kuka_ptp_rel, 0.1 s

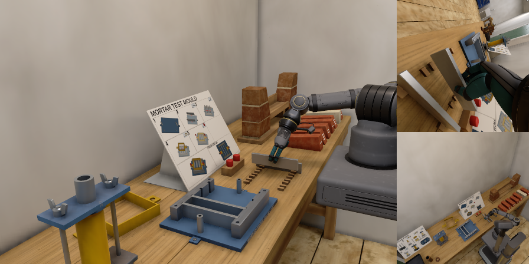R joints 106 92 80 124 -63 57 -91, 374 -86 60, 34 0 -94, 0 100 0, 5, tips 15 32 102, 20 49 103, 4 49 102. Torso joints 578. Base. Camera 19 1013 508, 50 -82 -29, -86 -51 -4

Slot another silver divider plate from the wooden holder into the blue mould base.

PTP_REL {A1 -1.60, A2 -1.20, A3 2.21, A4 1.18, A5 1.21, A6 -0.05, A7 2.91}
GRIP(0.1)
